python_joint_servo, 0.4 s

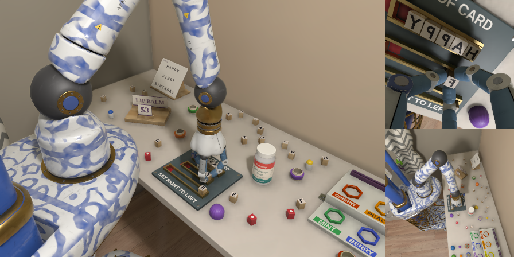R joints 31 35 -18 136 43 14 27, 272 -226 764, -1 0 -100, -40 -92 0, 13, tips 0 -12 145, 14 7 146, -14 7 146. Torso joints 506. Base. Camera -340 -463 1361, 75 34 -56, 42 -91 0
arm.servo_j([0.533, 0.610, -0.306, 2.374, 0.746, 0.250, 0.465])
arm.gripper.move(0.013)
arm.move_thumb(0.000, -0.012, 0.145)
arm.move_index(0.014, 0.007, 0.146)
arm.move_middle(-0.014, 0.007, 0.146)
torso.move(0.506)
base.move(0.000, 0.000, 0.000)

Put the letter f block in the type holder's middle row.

arm.servo_j([0.534, 0.611, -0.305, 2.373, 0.746, 0.250, 0.464])
arm.gripper.move(0.010)
arm.move_index(0.014, 0.007, 0.145)
arm.move_middle(-0.013, 0.007, 0.145)
